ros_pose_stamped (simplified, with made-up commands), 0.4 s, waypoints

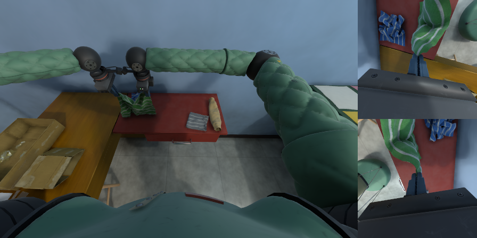R 646 174 1007, 20 5 -98, 98 -1 20, 2. L 647 344 1006, 19 -6 -98, -98 1 -19, 3. Base. Head 0 52. Camera 138 6 1435, 61 0 -79, 0 -100 0
right_pose: {position: {x: 0.6455, y: 0.1738, z: 1.0065}, orientation: {x: 0.706, y: 0.701, z: 0.089, w: 0.052}}
right_gripper: {position: 0.0018}
left_pose: {position: {x: 0.6466, y: 0.3443, z: 1.0059}, orientation: {x: -0.698, y: 0.709, z: -0.090, w: 0.046}}
left_gripper: {position: 0.0025}
base: {forward: 0.0000, left: 0.0000, turn_left: 0.000}
head: {pan: -0.001, tilt: 0.900}

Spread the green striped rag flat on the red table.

right_pose: {position: {x: 0.6727, y: 0.1214, z: 1.0392}, orientation: {x: 0.701, y: 0.703, z: 0.104, w: 0.055}}
right_gripper: {position: 0.0000}
left_pose: {position: {x: 0.6722, y: 0.3056, z: 1.0384}, orientation: {x: -0.693, y: 0.711, z: -0.109, w: 0.054}}
left_gripper: {position: 0.0000}
head: {pan: 0.001, tilt: 0.899}
